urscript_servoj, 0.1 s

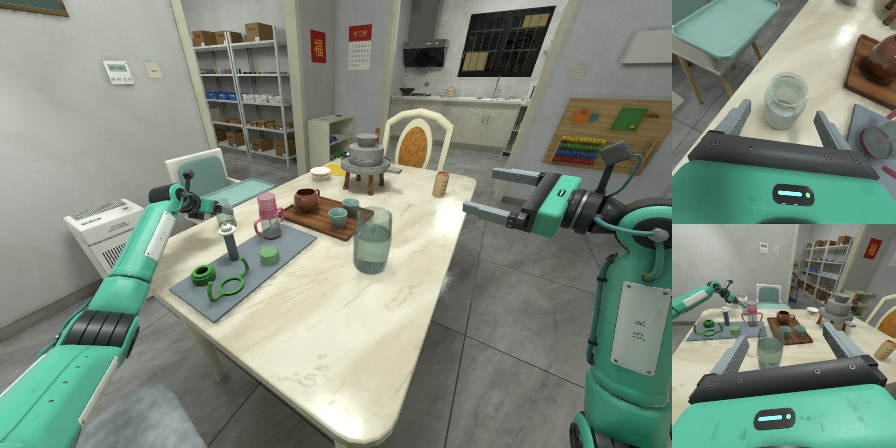R joints 42 24 5 120 -109 76 -26, 605 -214 1079, 66 75 -7, 73 -61 30, 110. L joints 57 36 -12 57 -133 62 -17, 861 542 846, 79 -7 -61, -9 -100 -1, 94. Torso joints 450. Base. Camera 144 12 1264, 85 11 -52, 13 -99 0
servoj([0.7389, 0.4120, 0.0844, 2.0938, -1.9014, 1.3295, -0.4545]) # right
rq_move(0) # right
servoj([0.9896, 0.6277, -0.2155, 1.0030, -2.3283, 1.0822, -0.2945]) # left
rq_move(37) # left
set_torso([0.450])
set_base([0.000, 0.000, 0.0000])

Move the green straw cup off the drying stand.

servoj([1.0392, 0.5869, -0.2375, 0.8802, -2.3317, 1.0215, -0.3414]) # left
